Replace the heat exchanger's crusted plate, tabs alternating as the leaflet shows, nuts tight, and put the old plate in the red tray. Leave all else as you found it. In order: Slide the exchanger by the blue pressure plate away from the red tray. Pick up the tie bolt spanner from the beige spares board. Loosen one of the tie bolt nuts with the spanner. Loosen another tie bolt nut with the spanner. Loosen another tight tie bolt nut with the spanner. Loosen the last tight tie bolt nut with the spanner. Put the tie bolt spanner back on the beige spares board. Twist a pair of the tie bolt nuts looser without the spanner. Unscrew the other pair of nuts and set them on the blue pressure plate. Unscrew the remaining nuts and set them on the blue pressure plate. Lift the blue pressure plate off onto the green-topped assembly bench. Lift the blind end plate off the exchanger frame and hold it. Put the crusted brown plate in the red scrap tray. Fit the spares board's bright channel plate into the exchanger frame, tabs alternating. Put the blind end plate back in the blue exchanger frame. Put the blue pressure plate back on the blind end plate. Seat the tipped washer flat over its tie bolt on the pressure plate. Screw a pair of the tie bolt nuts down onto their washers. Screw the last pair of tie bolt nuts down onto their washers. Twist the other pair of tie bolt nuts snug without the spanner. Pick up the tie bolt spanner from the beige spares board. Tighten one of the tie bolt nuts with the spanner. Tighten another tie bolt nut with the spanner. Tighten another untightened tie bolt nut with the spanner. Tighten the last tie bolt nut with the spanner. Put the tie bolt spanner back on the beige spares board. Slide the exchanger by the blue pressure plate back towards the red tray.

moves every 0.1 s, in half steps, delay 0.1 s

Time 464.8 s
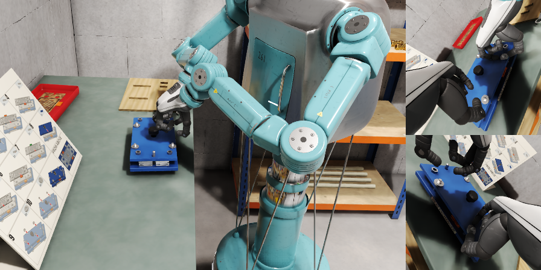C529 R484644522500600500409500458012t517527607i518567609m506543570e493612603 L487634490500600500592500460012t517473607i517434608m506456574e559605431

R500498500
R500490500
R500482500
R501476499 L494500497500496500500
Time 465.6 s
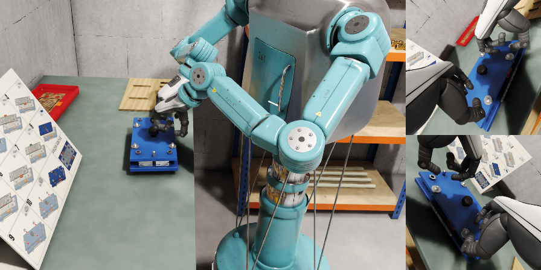C529 R483637522500600500412500453012t517528607i517567608m506543574e490608604 L484633489500600500595500468012t517473607i517434608m506456574e557605433

R468498508500430500500e480440571 L471500487500474500500
R465500508500424500500 L471500484500472500500
R464500510500420500500 L468502484500472500500
R461500510499418499500 L467504483500472500500
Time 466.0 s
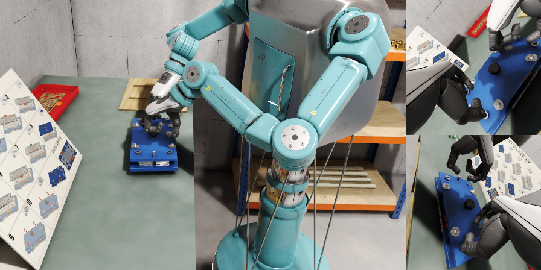C529 R476637523500600501446500416012t517528607i517567608m506543574e486596617 L478633486500600500599500487012t517473607i517434608m506456574e554605436

R461500510499416499500 L468504484499472501500
R459500508499414499500 L468506484499472501500
R461500507499414499500 L470508485500472500500
R462504508500418500500 L471510484500474500500
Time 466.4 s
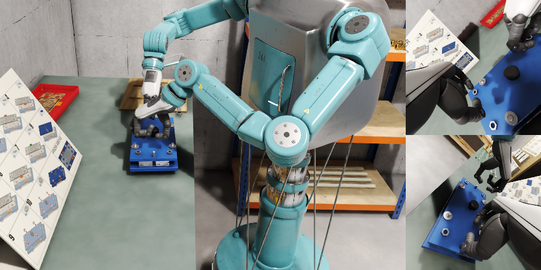C529 R468637525500600500502500400012t517528607i517567608m506543574e482588618 L471635482500600500600500507012t517473607i517434608m506456574e551606440

R466504507500420500500 L474512487500476500500
R470504505500426500500 L477514489499476501500
R473506505500432500500 L481516491499478501500
R479508505500450500500 L487514493500484500500
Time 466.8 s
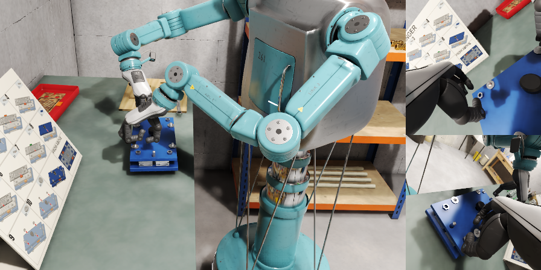C529 R461638527500600500554500416012t517528607i517567608m506543574e477588606 L466637480500600500597500525012t517473607i517434608m506456574e548606445

R490504502500474500500
hold
L501500501
hold
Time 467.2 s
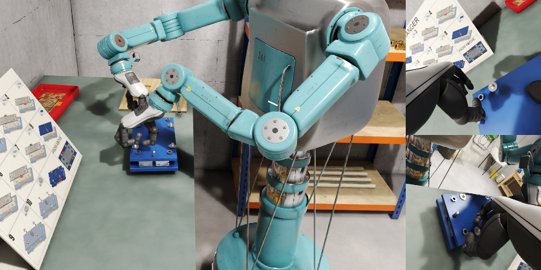C529 R459638527500600500568500426012t517528607i517567608m506543574e476588603 L465638479500600500595500530012t517473607i517434608m506456574e548606445

R500504500 L500502500
R503514503 L500512500
R506522505 L501522501
R504524504 L501524501
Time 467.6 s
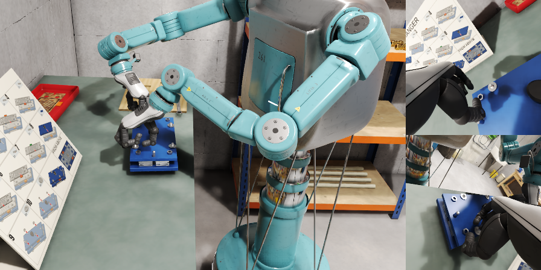C529 R460640527500600500567500426012t517528607i517567608m506543574e477590603 L465640479500600500595500530012t517473607i517434608m506456574e548607446

R501518501 L500520500
R500514500 L500514500
R500510500 L499508501
hold
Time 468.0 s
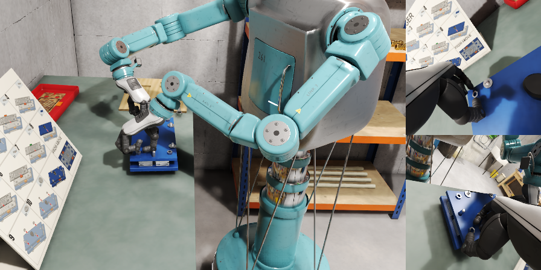C529 R460644528500600500567500426012t517528607i517567608m506543574e478591603 L465644479500600500596500530012t517473607i517434608m506456574e549608446

L500502500
hold
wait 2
Rt500505500i500495500 Lt501495500i501505500
hold
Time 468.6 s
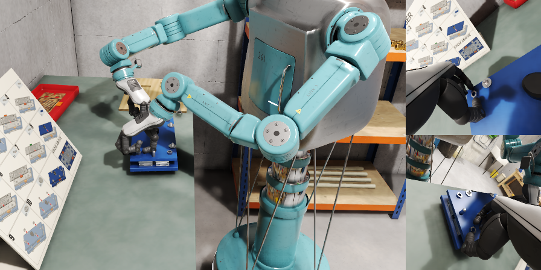C529 R460644528500600500567500426011t517528607i517566608m506543574e478591603 L465644479500600500596500530011t517472607i517435608m506456574e549608446

hold
Ri500495500 Li500505500
Ri500495500 Lt500499500i500505500
Rt500501500i500495500 Lt500498500i500505500
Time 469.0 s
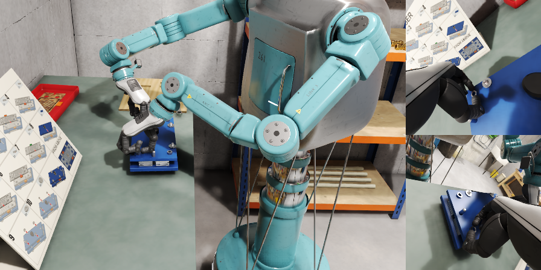C529 R460644528500600500567500426004t517533607i518560608m506543574e478591603 L465644479500600500596500530004t518468607i518441608m506456574e549608446

Rt500502500i501495500 Lt500497500i501505500
Rt500500499i500499499 Lt500500499i500501499
Rt501502498i501498498m500500498 Lt500498498i500503498m500500497
Ri501498498m500500497
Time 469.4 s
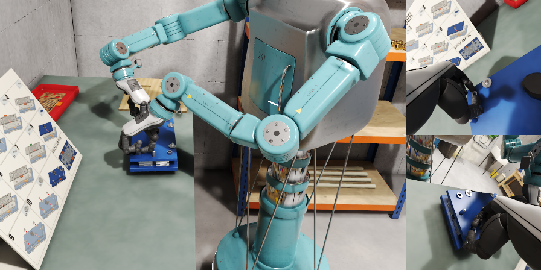C529 R460644528500600500567500426003t517533607i518558608m506543574e478591603 L465644479500600500596500530003t518468607i518443608m506456574e549608446

Rt501504498i501496498 Lt501496498i501504498m500500497
Rt500503499m500500497 Lm500500497
Rm500500497 Lt500497499m500500497
Rm500500497 Lm500500497
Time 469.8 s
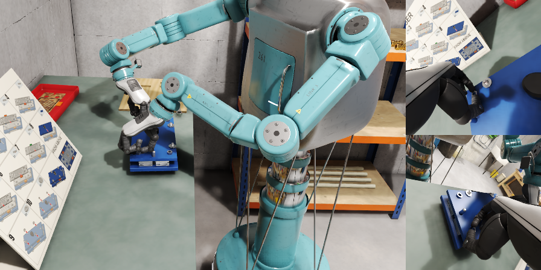C529 R460644528500600500567500426002t518534606i519557608m507544570e478591603 L465644479500600500596500530002t518467606i519443608m506456570e549608446

Rm500500497 Lm500500497
L500498500
R500494500m500500497 L500494500m500500497
R500486500 L500486500
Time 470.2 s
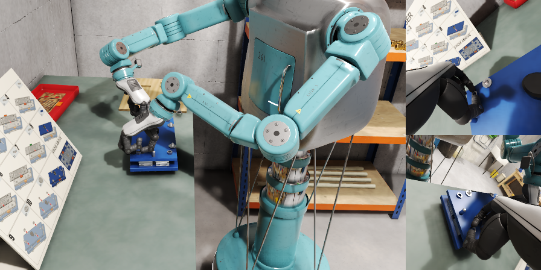C529 R460644528500600500567500426002t518534606i519557608m507544567e478591603 L465644479500600500596500530002t518467607i519443608m506456566e549608446

R500482500 L500482500
R500480500 L500480500
R500480500 L500480500
R499480499500502500500 L499480501e493486493
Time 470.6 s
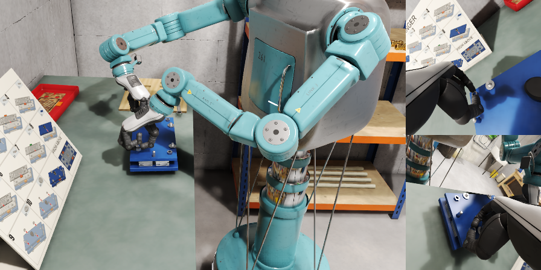C529 R460640528500600500567500426002t518534606i519557608m507544565e477589604 L465640479500600500596500530002t518467607i519443608m506456565e548607446

R500488494500520500500 L497486506500506500500e494488495
R498494490500542500500 L496494507500512500500
R498500487500556500500 L495500511500516500500
R497500486500562500500 L495500511500518500500
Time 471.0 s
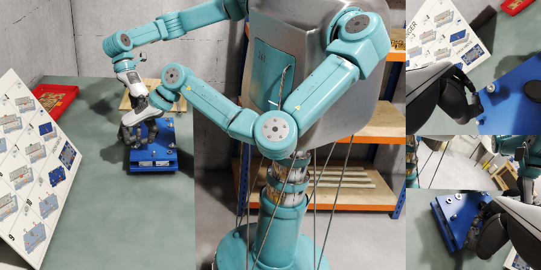C529 R460638526500600501547501412002t518534606i519557608m507544565e478589608 L464638481500600500597500523002t518467607i519443608m506456565e547605445

R495502485499568501500 L495502514500520500500
R497502483497570500500 L493502513500520500500
R497502483499572499500e509498522 L493502516500522500500
R497500483499572499500 L493500516500522500500
